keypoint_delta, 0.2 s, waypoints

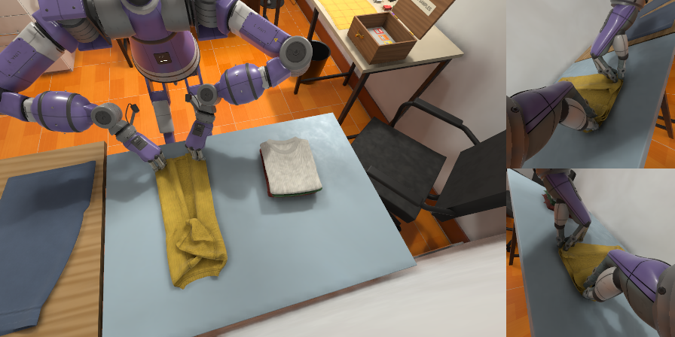R -300 740 418, 12 99 -8, 81 -14 -57, 0, tips 15 38 125, 22 54 127, 4 52 126, -13 47 122. L -177 739 456, -5 99 -14, 33 14 93, 0, tips 15 -38 126, 22 -53 126, 3 -52 127, -13 -47 121. Base. Camera 758, 3 88 48, 100 -4 0

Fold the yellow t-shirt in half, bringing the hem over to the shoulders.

R500501500500500500500500500t501515495i499490497m500494497r500500500 L500502500501500501501500501t501482494i498511496m501508497r500500500
